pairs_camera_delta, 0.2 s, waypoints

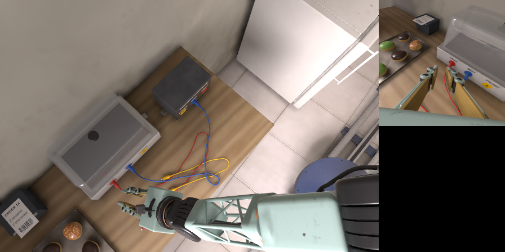R -219 253 966, -67 3 74, 22 -94 25, 28. Camera 1085, 0 -26 -97

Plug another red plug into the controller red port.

position x=+9 y=+6 z=-3 rotation rx=-0.5 ry=-1.8 rz=-6.8
